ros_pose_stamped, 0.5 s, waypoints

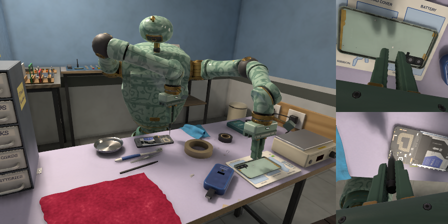R 473 58 90, 1 -1 -100, 64 -77 1, 11. L 695 342 53, 8 1 -100, 39 -92 2, 12. Base. Camera 1282 -34 419, -94 9 -34, 8 100 5
right_pose: {position: {x: 0.4731, y: 0.0581, z: 0.0898}, orientation: {x: 0.940, y: 0.342, z: 0.003, w: 0.005}}
right_gripper: {position: 0.0111}
left_pose: {position: {x: 0.6950, y: 0.3415, z: 0.0532}, orientation: {x: 0.979, y: 0.201, z: 0.041, w: 0.001}}
left_gripper: {position: 0.0121}
base: {forward: 0.0000, left: 0.0000, turn_left: 0.000}

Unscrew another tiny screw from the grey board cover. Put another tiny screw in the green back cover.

right_pose: {position: {x: 0.4728, y: 0.0579, z: 0.0896}, orientation: {x: 0.903, y: 0.430, z: 0.002, w: 0.005}}
right_gripper: {position: 0.0000}
left_pose: {position: {x: 0.6951, y: 0.3416, z: 0.0531}, orientation: {x: 0.979, y: 0.201, z: 0.041, w: 0.001}}
base: {forward: -0.0001, left: -0.0001, turn_left: 0.000}
